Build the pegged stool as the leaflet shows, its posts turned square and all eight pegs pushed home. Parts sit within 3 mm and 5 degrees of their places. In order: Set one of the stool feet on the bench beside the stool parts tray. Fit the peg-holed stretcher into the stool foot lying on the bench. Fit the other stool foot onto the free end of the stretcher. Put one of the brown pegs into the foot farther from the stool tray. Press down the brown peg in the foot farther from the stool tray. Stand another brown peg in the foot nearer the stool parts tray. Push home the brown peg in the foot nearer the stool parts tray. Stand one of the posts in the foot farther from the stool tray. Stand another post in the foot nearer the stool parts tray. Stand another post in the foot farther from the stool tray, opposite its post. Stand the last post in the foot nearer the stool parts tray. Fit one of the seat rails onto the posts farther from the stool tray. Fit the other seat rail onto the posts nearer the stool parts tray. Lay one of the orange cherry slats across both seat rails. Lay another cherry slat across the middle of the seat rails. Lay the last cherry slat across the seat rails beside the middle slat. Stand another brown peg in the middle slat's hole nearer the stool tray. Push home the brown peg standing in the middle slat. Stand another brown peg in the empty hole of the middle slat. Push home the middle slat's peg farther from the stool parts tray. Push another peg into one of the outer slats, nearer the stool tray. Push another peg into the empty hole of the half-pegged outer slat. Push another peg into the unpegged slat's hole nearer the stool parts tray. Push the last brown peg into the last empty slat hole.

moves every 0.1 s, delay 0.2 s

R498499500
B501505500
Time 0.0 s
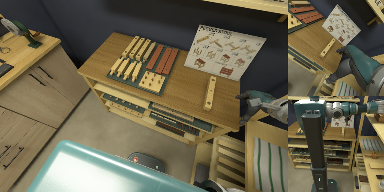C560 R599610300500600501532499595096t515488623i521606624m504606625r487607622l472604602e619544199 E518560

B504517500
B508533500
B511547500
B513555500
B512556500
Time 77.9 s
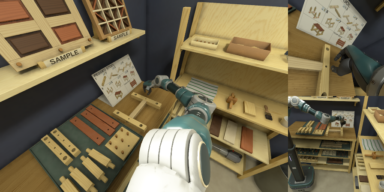C544 R504657423490599508439487578010t515529624i515565626m507544575r490540566l479539560e557595328 E432544

R513496504500520506500
R512495505500520506500
R513496505500519506500e501505496
R512495505500519505500
R512495505500520505500
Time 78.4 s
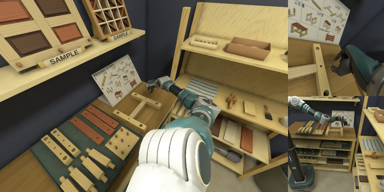C544 R511655427484598512469484594010t515529624i515565626m507544575r490540566l479539560e560596324 E432544

R512495505500520506500
R512495505500520506500
R513495505500520506500
R512495506501520505500
R512496506501519505500
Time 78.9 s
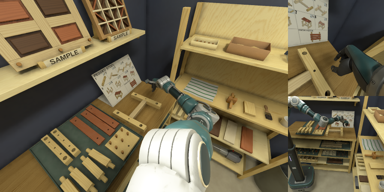C544 R517653430479596518504483598010t515529624i515565626m507544575r490540566l479539560e559602321 E432544

R512496505500519505500
R513495505500520506500
R513495505500520506500e487506504
R512496505500519505500
R512495505500518505500
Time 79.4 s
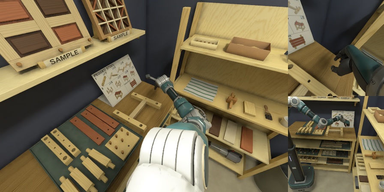C544 R524651434477594525538485591010t515529624i515565626m507544575r490540566l479539560e554609319 E432544

R509496504500514504500
R506497502500510503500
R503498500500505501500
hold
hold
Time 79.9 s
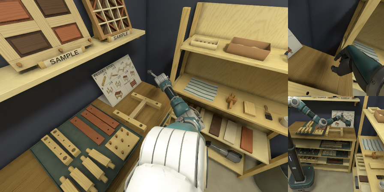C544 R529650436477593530561489579010t515529624i515565626m507544575r490540566l479539560e549611321 E432544

hold
hold
hold
R500499499
R500499500
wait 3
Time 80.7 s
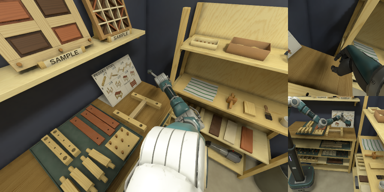C544 R529650437478593530561489579010t515529624i515565626m507544575r490540566l479539560e548611321 E432544

B500499501
B498495503
B496490506
B493483509
B491478511
R500500499 B489472514
B487468517
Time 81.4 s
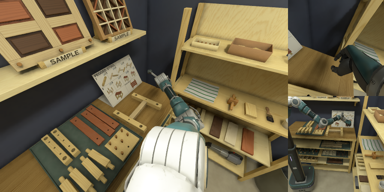C544 R529650437478593530561489579010t515529624i515565626m507544575r490540566l479539560e549611322 E432544

B486464520
B485461522
B484458523
B482455524
B482453525
